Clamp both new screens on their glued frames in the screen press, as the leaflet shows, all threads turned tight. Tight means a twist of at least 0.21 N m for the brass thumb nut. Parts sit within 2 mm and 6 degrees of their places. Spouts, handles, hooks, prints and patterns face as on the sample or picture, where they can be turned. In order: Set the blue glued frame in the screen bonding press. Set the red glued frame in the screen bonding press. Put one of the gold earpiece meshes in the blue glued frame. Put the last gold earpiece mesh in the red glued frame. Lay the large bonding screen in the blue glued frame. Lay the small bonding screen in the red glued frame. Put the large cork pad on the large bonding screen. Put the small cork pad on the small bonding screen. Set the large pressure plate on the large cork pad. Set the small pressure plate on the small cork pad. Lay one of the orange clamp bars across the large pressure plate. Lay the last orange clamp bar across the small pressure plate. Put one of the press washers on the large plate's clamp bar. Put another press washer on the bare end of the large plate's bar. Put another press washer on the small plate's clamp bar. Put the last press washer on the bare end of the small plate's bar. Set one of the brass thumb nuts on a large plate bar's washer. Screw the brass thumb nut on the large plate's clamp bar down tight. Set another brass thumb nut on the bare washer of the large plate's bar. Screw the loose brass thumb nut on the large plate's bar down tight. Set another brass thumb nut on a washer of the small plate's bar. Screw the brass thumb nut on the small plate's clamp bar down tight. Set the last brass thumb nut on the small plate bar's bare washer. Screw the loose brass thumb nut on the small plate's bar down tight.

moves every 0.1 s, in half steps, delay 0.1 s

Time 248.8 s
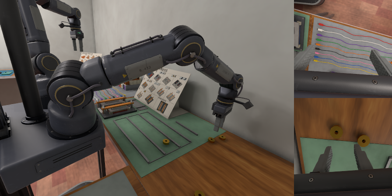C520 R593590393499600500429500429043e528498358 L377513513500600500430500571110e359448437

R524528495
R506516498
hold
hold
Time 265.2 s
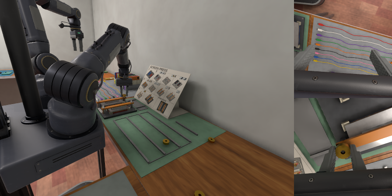C520 R463587489500600500402500479028e468491420 L377513513500600500430500571110e359448437

R502498496500620500500
R500498496500620500500
R500498496498622500500
R500498496500620500500
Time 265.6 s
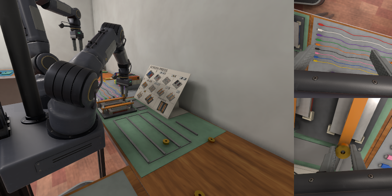C520 R463587489500600500422500563028e462489420 L377513513500600500430500571110e358448437

R500498496500618500500
R500498496500620500500
R500498496500618500500
R500498498500616500500
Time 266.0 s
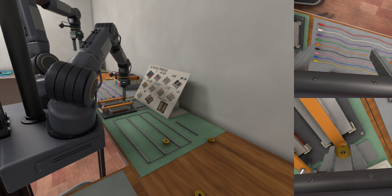C520 R463587489500600500499500600028e455489421 L377513513500600500430500571110e359448437

R500498498500620500500
R500498498500614500500
R500498498500592500500
R500498498500568500511
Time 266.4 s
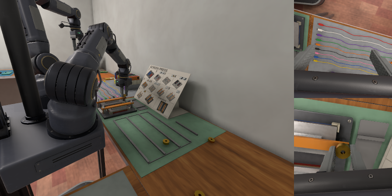C520 R463587489500600500574500568028e448490422 L377513513500600500430500571110e359448437

R500498498500538500500
hold
hold
R500498498500500500500
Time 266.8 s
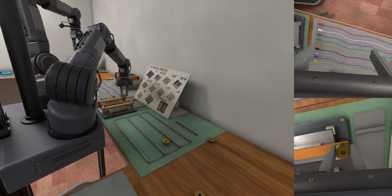C520 R463587489500600500588500548036e446491422 L377513513500600500430500571110e359448437

hold
R500500496500496500500
R500500496500476500500
R502498498500452500500
R502498498500422500500
